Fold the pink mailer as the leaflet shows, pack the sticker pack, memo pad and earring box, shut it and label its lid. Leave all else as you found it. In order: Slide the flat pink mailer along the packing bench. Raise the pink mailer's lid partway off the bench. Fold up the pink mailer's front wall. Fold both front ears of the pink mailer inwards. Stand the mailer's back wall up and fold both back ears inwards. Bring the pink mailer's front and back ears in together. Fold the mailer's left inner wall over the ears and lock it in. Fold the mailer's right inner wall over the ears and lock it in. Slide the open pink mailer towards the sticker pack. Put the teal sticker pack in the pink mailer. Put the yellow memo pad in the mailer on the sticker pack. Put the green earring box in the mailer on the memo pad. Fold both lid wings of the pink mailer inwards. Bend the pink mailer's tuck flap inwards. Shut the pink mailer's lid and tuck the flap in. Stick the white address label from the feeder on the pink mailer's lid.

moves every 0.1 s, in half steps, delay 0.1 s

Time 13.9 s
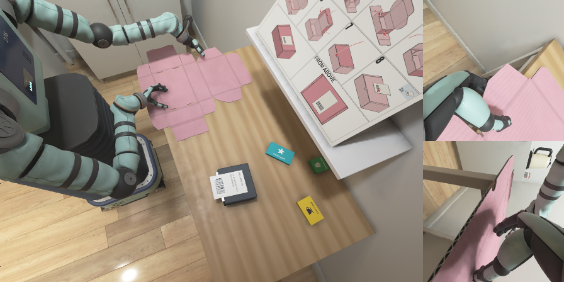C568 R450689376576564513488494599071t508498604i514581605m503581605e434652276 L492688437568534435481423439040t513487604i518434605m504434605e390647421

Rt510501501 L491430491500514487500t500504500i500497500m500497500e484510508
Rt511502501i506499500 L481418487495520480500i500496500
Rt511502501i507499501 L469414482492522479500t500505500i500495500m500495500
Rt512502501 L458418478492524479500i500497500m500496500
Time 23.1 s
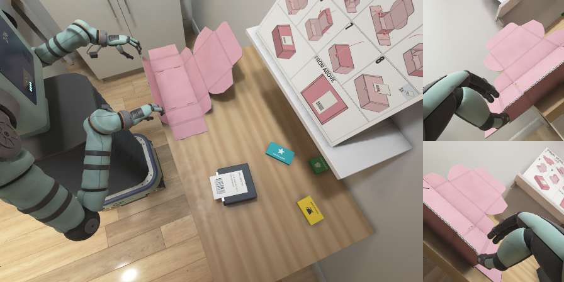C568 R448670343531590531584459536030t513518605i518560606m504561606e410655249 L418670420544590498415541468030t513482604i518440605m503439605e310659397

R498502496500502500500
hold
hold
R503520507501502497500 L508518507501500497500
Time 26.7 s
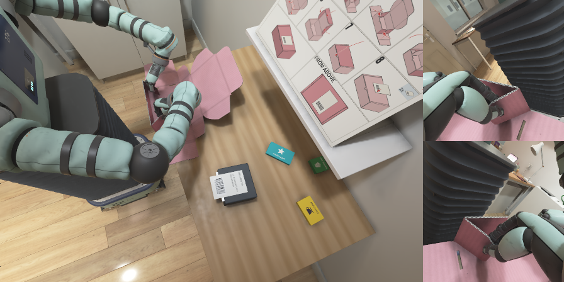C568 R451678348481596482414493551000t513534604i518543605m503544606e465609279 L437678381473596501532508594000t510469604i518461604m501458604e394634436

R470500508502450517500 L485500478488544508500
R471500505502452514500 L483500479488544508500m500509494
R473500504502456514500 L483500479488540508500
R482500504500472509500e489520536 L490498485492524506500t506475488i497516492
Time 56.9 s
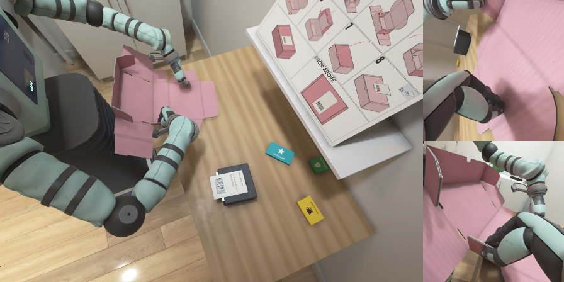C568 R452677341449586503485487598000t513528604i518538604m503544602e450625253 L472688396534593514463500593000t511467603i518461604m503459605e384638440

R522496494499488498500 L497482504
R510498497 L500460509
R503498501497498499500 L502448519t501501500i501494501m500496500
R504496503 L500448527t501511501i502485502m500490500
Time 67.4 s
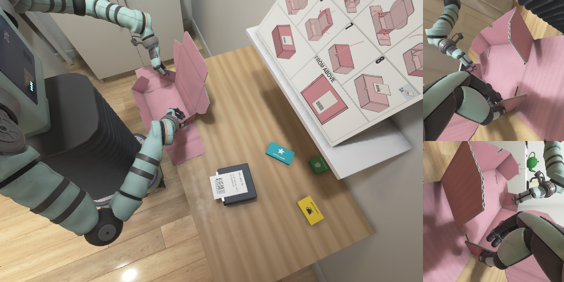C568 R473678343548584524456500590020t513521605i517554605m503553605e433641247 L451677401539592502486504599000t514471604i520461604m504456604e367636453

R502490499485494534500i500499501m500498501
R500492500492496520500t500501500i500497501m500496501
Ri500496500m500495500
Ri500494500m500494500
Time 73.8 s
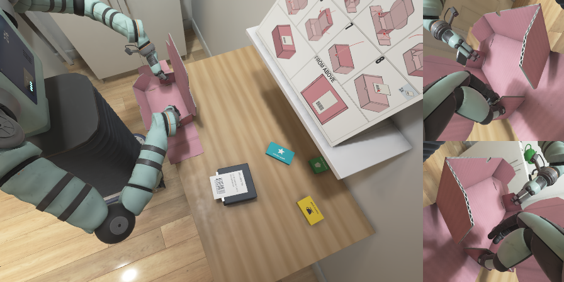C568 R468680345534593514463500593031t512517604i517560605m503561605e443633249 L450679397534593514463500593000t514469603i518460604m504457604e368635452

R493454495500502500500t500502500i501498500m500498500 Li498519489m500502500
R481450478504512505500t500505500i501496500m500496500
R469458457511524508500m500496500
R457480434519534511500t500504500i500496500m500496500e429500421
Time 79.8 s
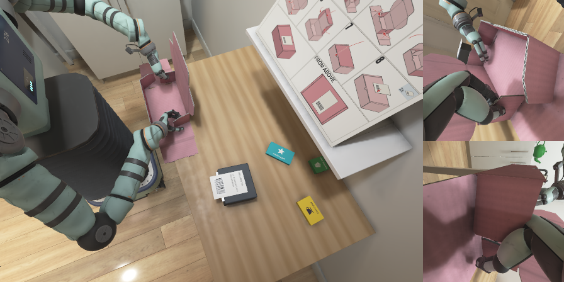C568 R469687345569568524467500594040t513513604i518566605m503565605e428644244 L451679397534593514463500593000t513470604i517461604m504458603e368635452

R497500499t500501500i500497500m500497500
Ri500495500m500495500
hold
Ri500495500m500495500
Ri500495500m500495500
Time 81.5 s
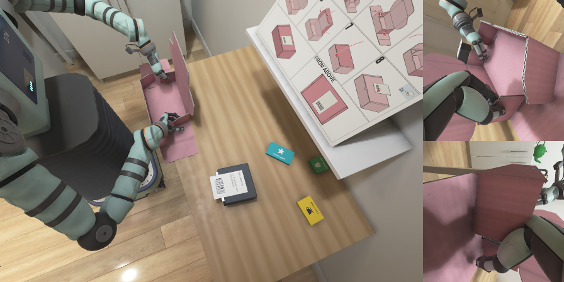C568 R469687345569568524467500594018t513514604i518545606m503544605e428644244 L451679397534593514463500593000t513470604i517461604m504458603e368635452

Rt502524495i499489494m501496497
Rt502526492i499487493m501494496
Rt502518493
Rt502518493i499487494m500492497
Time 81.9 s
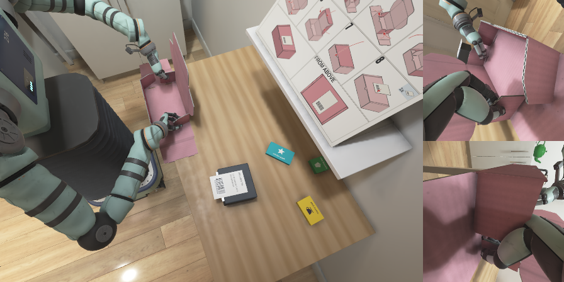C568 R469687345569568524467500594000t513528603i517539603m504541603e428644244 L451679397534593514463500593000t513470604i517461604m504458603e368635452

hold
hold
hold
R499502498t502520492
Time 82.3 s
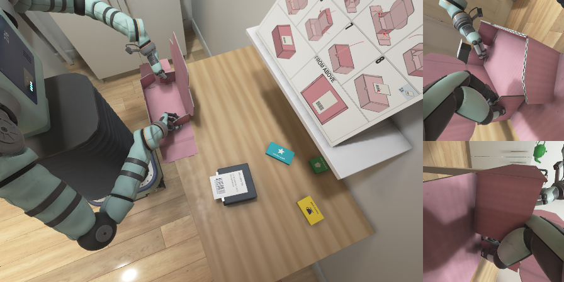C568 R468687345569568524467500594000t513527603i517537603m503540604e428644244 L451679397534593514463500593000t513470604i517461604m504458603e368635452

hold
R498504496
Lt503481492i498517490m499502499
Lt503482493i498516491m499501500
Lt503486495i499513493m499500500
Lt503484494i498514492m500501500
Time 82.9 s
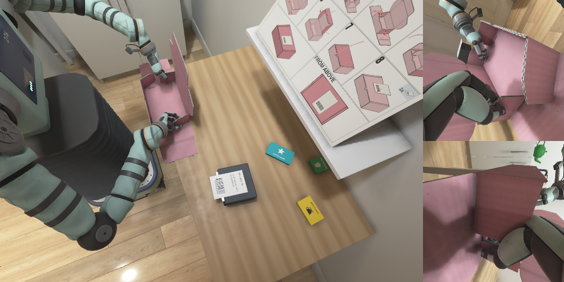C568 R468687345569569524467500594000t513527603i517537603m503540604e428644244 L451679397534593514463500593000t513470604i518461604m503458603e368635452

Lt503480492i498516491m501502499
L499494498t503482493
L499490498t502489497i499510495m500501500
Lt501496499i500504498m499500500
Lt500501500i501500500m500499500
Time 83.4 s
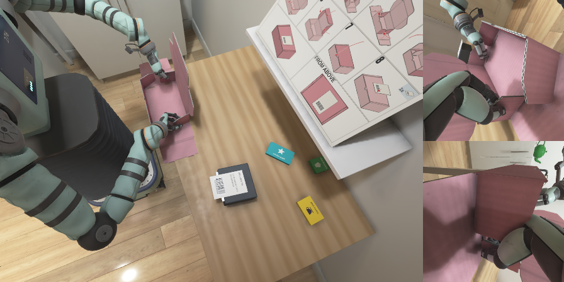C568 R468687345569569524467500594000t513527603i517537603m503540604e428644244 L451678397534593514463500593000t513471604i517460604m504457604e368635453

R499504498 Li501499500m500499500
Lt500502500i500498500m500498500
Lt500502500i500498500m499497500
Lt500505499i500491500m499492500
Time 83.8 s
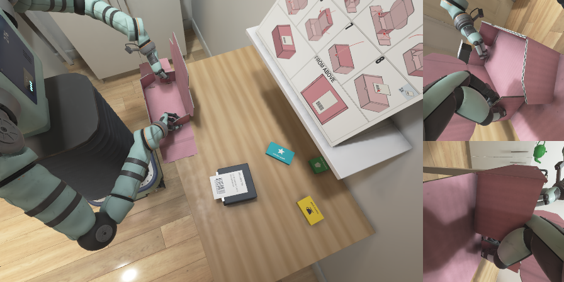C568 R468687345569569524467500594000t513527603i517537603m503539604e428644244 L451678397534593514463500593003t513473604i518458604m503456604e369635453

Lt500510500i500484501m500487501
Lt500515500i500480501m500482501
Lt500518501i500479501m501481501
Lt500512500i500485500
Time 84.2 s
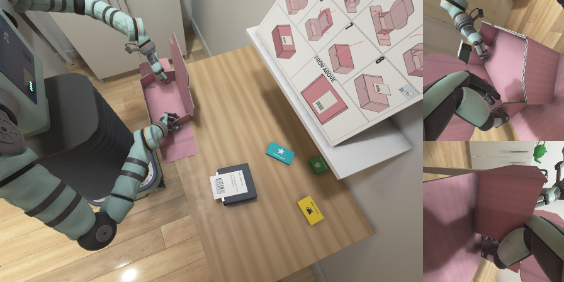C568 R468687345569569524467500594000t513527603i517537603m503539604e428644244 L451678397534593514463500593031t513484604i518441605m503440605e369635453

Lt500505500m500492500
Lm500497500
hold
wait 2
L500494500
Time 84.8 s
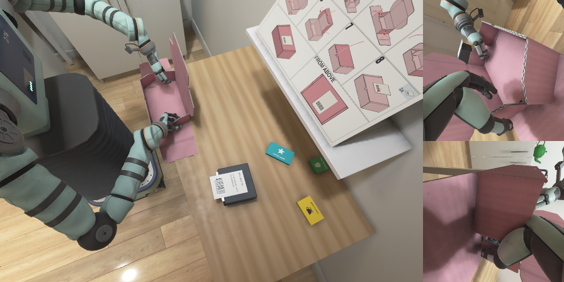C568 R468687345569569524467500594000t513527603i517537603m503539604e428644244 L451678397534593514463500593050t513492604i518430605m503430605e369635453

L497482499
L495466498500498500500
L494450501498494501500
L490442503497490504500t500502500i500498500m500497500
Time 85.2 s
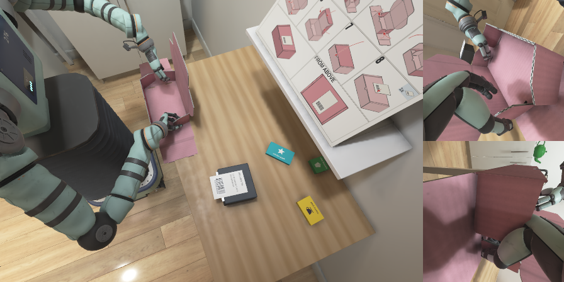C568 R468687345569569524467500594000t513527603i517537603m503539604e428644244 L450673397534593514462500593050t513492604i518430605m503430605e369633454

L483456506495476509500t500508500i500492500m500492500
L476478514491458513500t500513500i500487500m500487500e480502505
L471492518486448513500t500516499i500485499m500484500
L468498522486442513500t500512499m500488500
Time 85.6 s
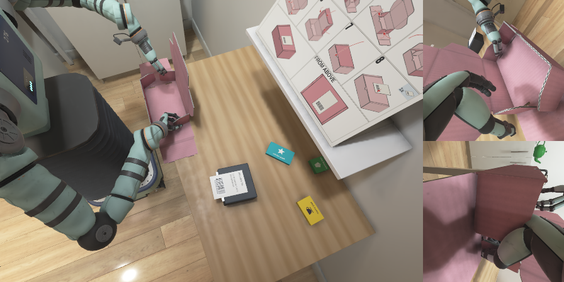C568 R468687345569569524467500594000t513527603i517537603m503539604e428644244 L446665399524596516441501581069t512501605i518420605m503420605e367630457

L468502522486440513500i500494499m500493500
L469504519485440510500
L476510516483440506500
L483518510482440504500
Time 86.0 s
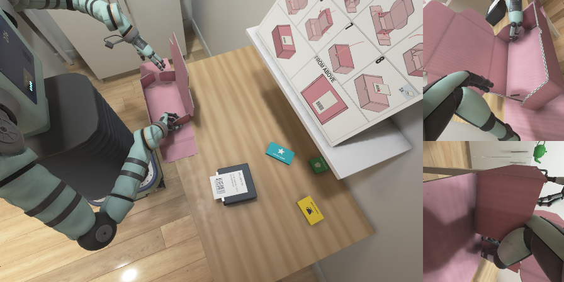C568 R468687345569569524467500594000t513527603i517537603m503539604e428644244 L439666404509599511411503546081t512510603i518411604m503411605e359633457

L491526504483440502500
L500534500481440498500
L503538496482440495500
L504536494482442495500
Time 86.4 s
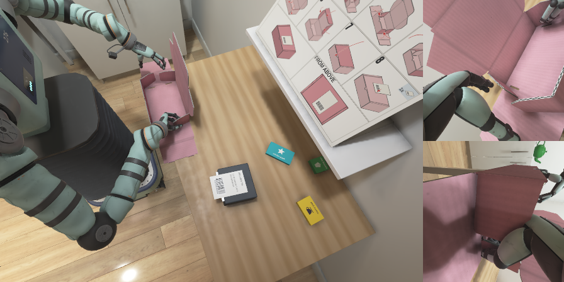C568 R468687345569569524467500594000t513527603i517537603m503539604e428644244 L437673405506600500400506501081t512510603i518411604m503411605e353643449

Rt504520492 L507530483485452496500
L511524472490464498500
L516514455495480498500
L520504439
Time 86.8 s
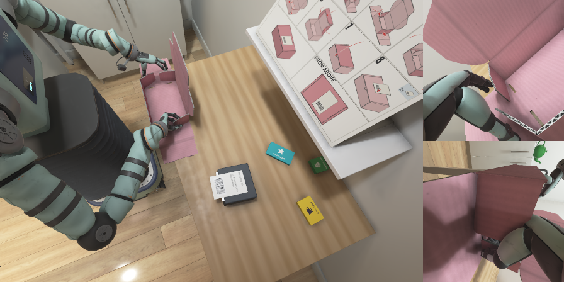C568 R468687345569569524467500594000t513527603i517537603m503539604e428644244 L440680400509599492406506468081t512510603i518411604m503411605e351655435

L520500435
L521500437
L517498443t504501500
L509498454
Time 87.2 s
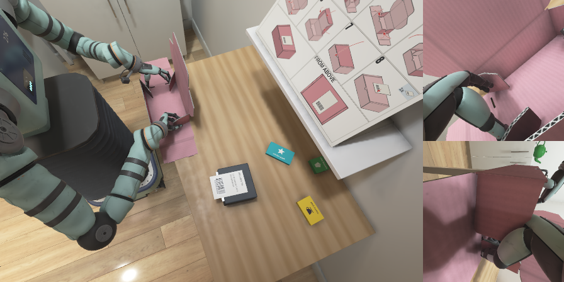C568 R468687345569569524467500594000t513527603i517537603m503539604e428644244 L444681387510599492406507466081t511509603i517411604m503411605e358660424

L499498470t503502500
L493498486i501499500
L493498495
Lt502503499
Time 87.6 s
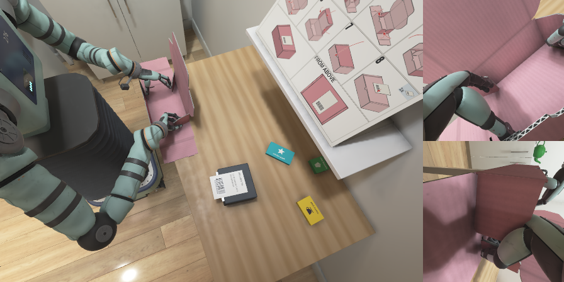C568 R468687345569569524467500594000t513527603i517537603m503539604e428644244 L444681381510599492406507467081t513509604i518411604m503411605e360662418

Lt502504499
hold
L500498500t502505499
L510498502
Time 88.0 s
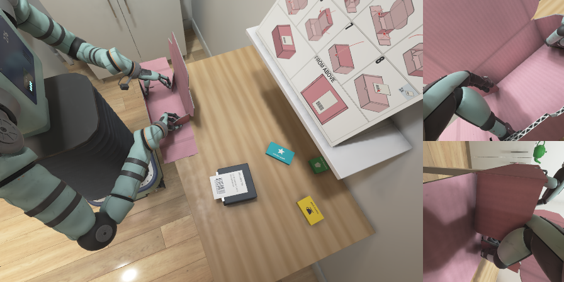C568 R468687345569569524466500594000t513527603i517537603m503540604e428644244 L444681381510599492406507467081t513509604i518411604m503411605e359662418

L520496506
L524496508i499499499e524492508
L519498511t500501500e519492513
L494494520t499501500
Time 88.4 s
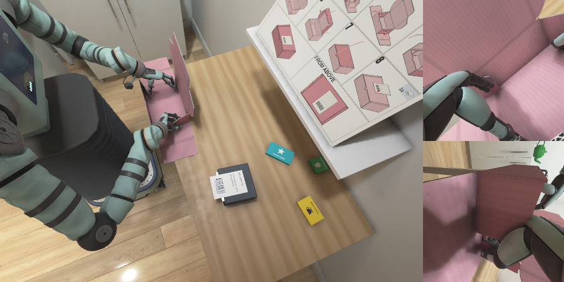C568 R468687345569569524467500594000t513527603i517537603m503539604e428644244 L448681383510599492406507467081t515513603i518412605m503411606e363661419

L467490533t499500500
L459486553t499500500i500497499
L460484568t499497501i500501500m500502500
L457484572499506498500t499491502i501507501m500508500e442470568
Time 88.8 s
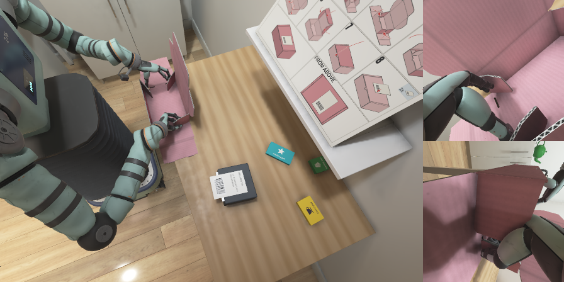C568 R468687345569568524467500594000t513527603i517537603m503539604e428644244 L442679392510599492406507467081t514512603i517413605m503411605e357660425

L452486565497512490500t499488502i500511501m500511500e428456581
L437494550494526478500t499489501i500507499m500511500e395436586
L424500536492540470500t500491500m500505500
L420502527492548464500t500498500i500498499m500505500
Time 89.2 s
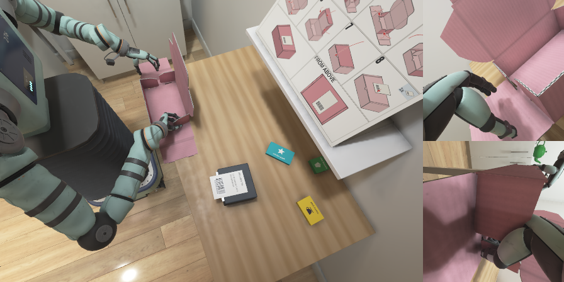C568 R468687345569569524467500594000t513527603i517537603m503539604e428644244 L430677405520597486403517481064t513500605i517425606m503422605e339650442

L421504525489550463500t500497500i500502500
L425506525489550463500t500496500i500504500m500502500
L430510525491548462500t500485500i500511500m500504500
L440516522497538461500t500499500i500501500m500501500
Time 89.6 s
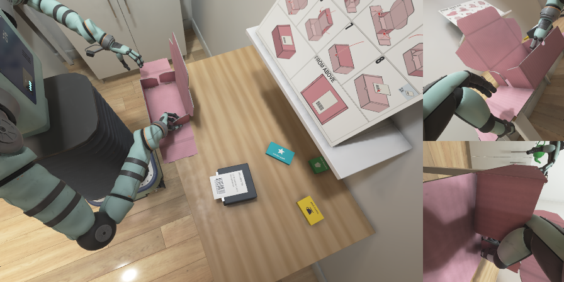C568 R468687345569569524467500594000t513527603i517537603m503539604e428644244 L414678410538587469411544515056t513495605i517427606m503425605e316626455

L450526520506528462500t500494500i500504500m500504500
L464540513517512461500t500506500i500495500m500499500
L477550509525498459500
L489558505532486460500
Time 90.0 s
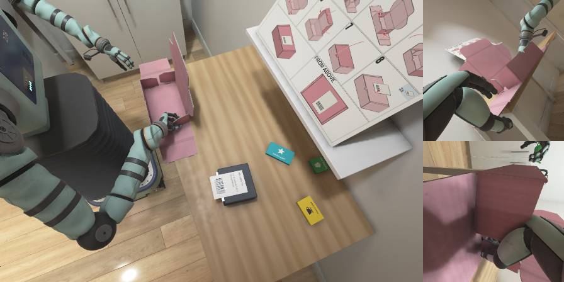C568 R468687345569569524467500594000t513527603i517537603m503539604e428644244 L405685414557575468432565532051t513491605i517429606m503428605e308624452

L497564504536476459500
L500568504537472458500
L502566504538472459500
L504554503531478467500
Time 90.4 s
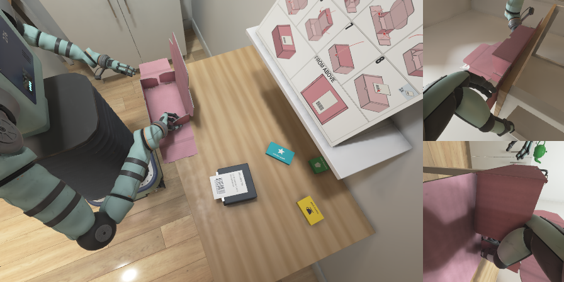C568 R468687345569569524467500594000t513527603i517537603m503539604e428644244 L405699417582557499449575541056t513495605i517426606m503426605e301644428

L503540501523484478500
L500520500512490488500
L500504500505496496500
hold
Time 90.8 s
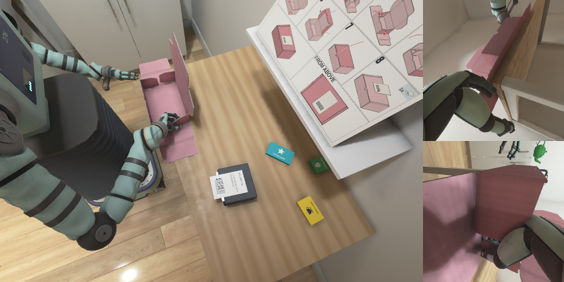C568 R468687345569569524467500594000t513527603i517537603m503539604e428644244 L405706418589543515456576547056t513495605i517426606m503426605e306654414

L500496500
L503496501
Rt502520492 L525496506501500502500
L546492513501502502500
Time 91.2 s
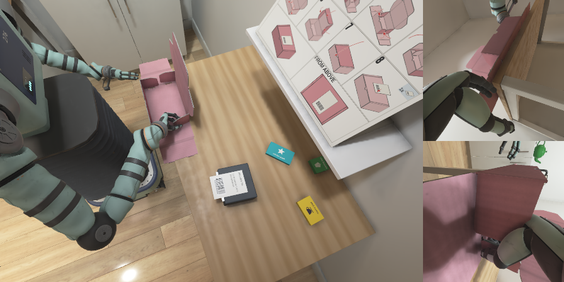C568 R468687345569569524467500594000t513527603i517537603m503539604e428644244 L406706418589543515455576547056t513495605i517426606m503426605e306654413

L542480513500504500500
L527466509499506498500
L512450507501508497500
L504440505501508497500
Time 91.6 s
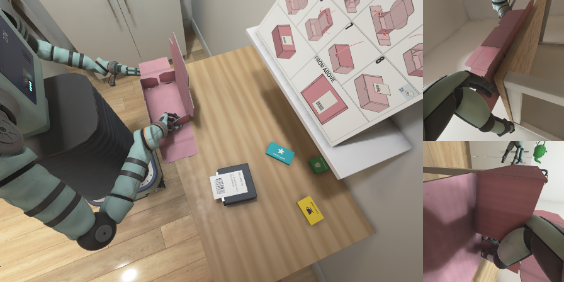C568 R468687345569569524467500594000t513527603i517537603m503539604e428644244 L414701420590543512458576549056t513495605i517426606m503426605e310655418

L504438498500510496500
L506438495499514494500
L509442487498516492500
L515446480498520492500t500500499
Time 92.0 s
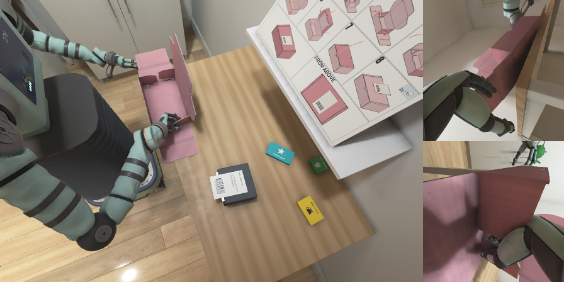C568 R468687345569568525467500594000t513527603i517537603m503538603e428643244 L416688420592540504465577553056t513495605i517426606m504426605e307650424

Rm501497498 L517448474500522491500
L519448471500522491500
L521452465499520498500
L523458460501520506500t500499500i500501499m500501499
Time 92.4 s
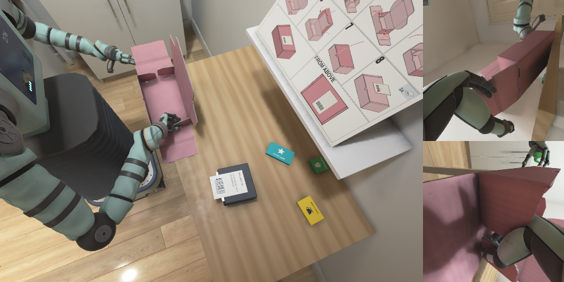C568 R468687345569568525466500594000t514527603i517538603m505537603e428644244 L420676413593534489478579557056t513495604i517426606m503427606e309647432

L522464454502520513500t500496501i501500500m500501500
L525466450502518514500t500491500i500503500m500503500
Ri499486493m499498499 L529474450502516514500t500487499i500506500m500504500
L531482450501514515500t501486498i500509499m500504499
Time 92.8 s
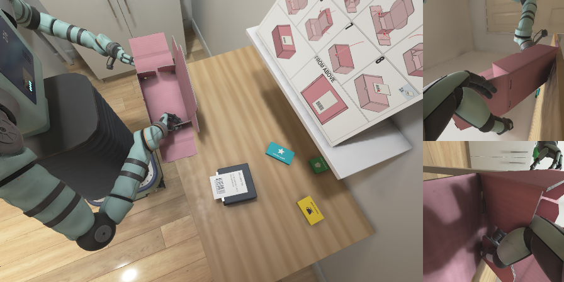C568 R468687345569568525466499594000t515527603i517538604m505537602e427644244 L425669403587543476479577561048t513489605i518428606m503430605e315643441

L529490453501504515500t500504500i500501500m500499500
R499502498499502498500t498519492m500498499 L522496458501490515500
R498502496 L513500463497472517500
L505504469497456517500i500499500
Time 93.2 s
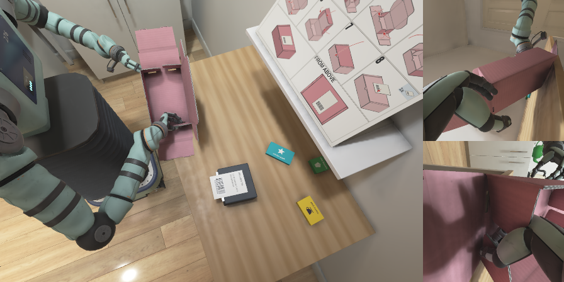C568 R469687346570567526466499594000t517527603i517539604m504535601e427644244 L431669393582553478469574559044t513488604i518431605m503433605e323644444

L502506472498448519500t500505500i500496500m501491500
L504506476499450521500m500492500
Ri499488493m501496498 L512510483510476520500m500497500
L521516492523504520500t500499500i500502500m500503500
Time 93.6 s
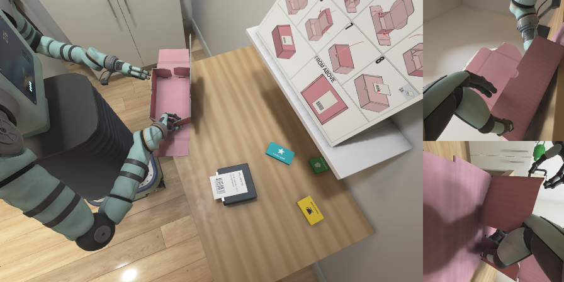C568 R468687345570567525467499594000t514527603i517537604m504537602e427644244 L432671388576564505440568543055t513493604i518427605m504425605e316656422

L527520500530524521500t500494500m500502500
L529522504533532522500t500491500i500505500m500502500
L527520509535532521500m500501500
L523518511534530519500t500492500i500506500m500503500
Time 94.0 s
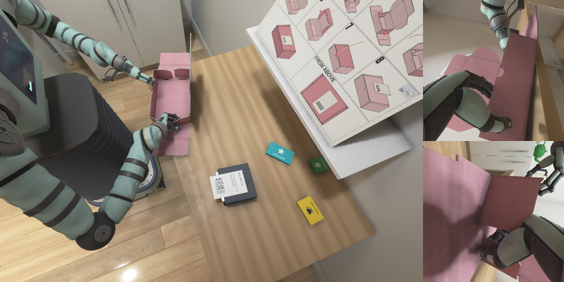C568 R468687345570567524467500594000t514527603i517537603m504537603e427644244 L438676388567574509441546567046t513488605i518430605m503428605e333651439

Rm500494496 L520516510530526517500t500492499i500507500m500505500
L518514509525522515500m500505500
L514512511521518512500t500491498i500507499m500505499
L514508511518514509500t500492498
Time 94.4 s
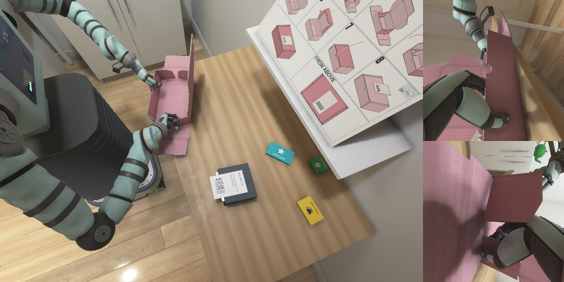C568 R468687345570567524467500594000t513527603i517537603m504537602e427644244 L442680391560579514451523584035t514482604i517436605m504432605e352638454

L513506509514514506500t500489498i500508499m500506499
L511506508512512506500t500490498
L508506507512510506500i500506499m500505500
L507504505509508505500t499492498i500505499m500504500
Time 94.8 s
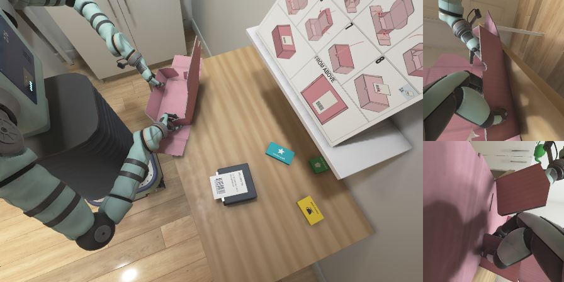C568 R469688345570567524467500594000t514528603i517538604m504537602e426645244 L445682393557580517458511590021t515474603i517444604m504438604e361630458

Rt499518493 L504502505505508502500t499493499m500504500
L505502506507508501500t499493499i500504500
L504502505507506501500t499493498i500505499m500503499
L505502506507506501500t499493498i501506499m500503500
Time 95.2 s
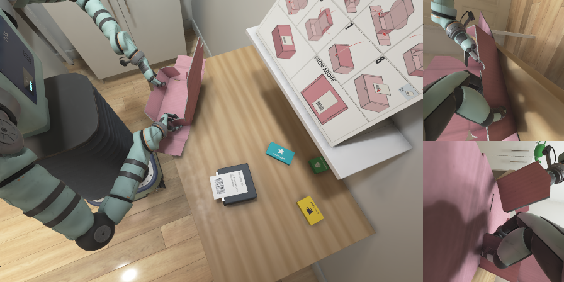C568 R468687345570567524467500594000t514528603i517538604m504537602e426645244 L446683395557580518463505593015t515471603i517444604m504443604e366626459

L505504506506508504500t498492498i501507499
L505504506506508504500t498493498
L504504505m500501500
Lt497493498i500508498m500502500
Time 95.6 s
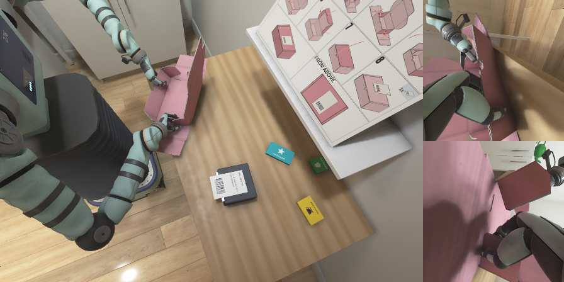C568 R468687345570567524467500594000t514528603i517538604m504537602e426645244 L447683396557580519468501595012t517470603i517445605m504445604e369622460

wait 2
Lt497495499i501506499m500499500
Lt496504501i501499500m500494501
Lt496514502i501492500m500489501
Lt495517502i501490501m500489501
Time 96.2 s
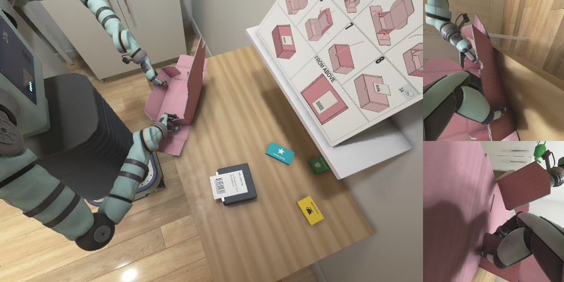C568 R468687345570567524467500594000t514528603i517538604m504537602e426645244 L447683396557580519468501595012t517470603i517445605m504445604e370622460

Lt495518501i501490500
Lt497513500i501492500
Rt498517494i499486492m500494496 Lt499504500i501498500
Lt500499500
